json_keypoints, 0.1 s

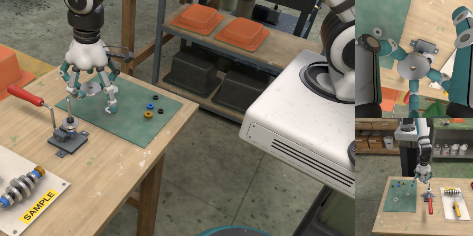R 568 217 164, 0 0 -100, 44 90 0, 47, tips 0 -33 134, 90 -29 145, 18 25 133, -18 25 133, -89 -29 145. Base. Camera 27 708 709, 37 -66 -65, -81 -57 12
{"arm": {"points": [567.9, 217.5, 284.2, 553.6, 187.6, 164.1, 583.2, 247.3, 164.2], "thumb": [0.0, -33.0, 133.9], "index": [89.9, -29.2, 144.6], "middle": [18.0, 24.8, 132.9], "ring": [-17.8, 24.6, 132.9], "little": [-89.1, -28.8, 145.4]}, "base": [0.0, 0.0, 0.000]}

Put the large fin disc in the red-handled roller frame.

{"arm": {"points": [580.5, 253.4, 297.9, 571.2, 229.2, 177.9, 590.4, 277.2, 177.9], "thumb": [0.0, -25.0, 130.0], "index": [89.6, -29.1, 144.8], "middle": [14.4, 18.9, 129.9], "ring": [-14.1, 18.9, 129.8], "little": [-88.9, -28.6, 145.5]}, "base": [0.1, 0.0, 0.000]}
